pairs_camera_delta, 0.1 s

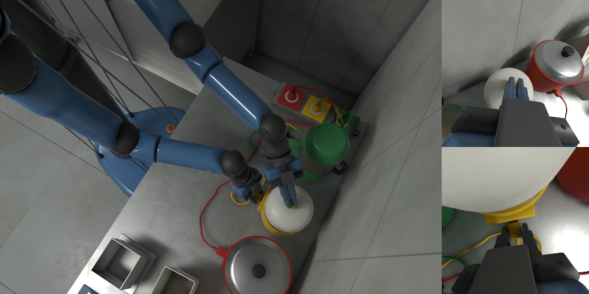R 117 162 1139, 38 52 77, -56 79 -26, 29. L 193 151 944, 29 89 35, -94 34 -8, 7. Base. Camera 1174, -4 -33 -94

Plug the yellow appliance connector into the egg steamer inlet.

R: position x=+0 y=+0 z=+0 rotation rx=+0.1 ry=-0.1 rz=+0.0 grip=+11 | L: position x=+0 y=+1 z=+4 rotation rx=+0.4 ry=-0.3 rz=+0.1 grip=+2 | base forward=+0 left=+0 turn_left=+0.0
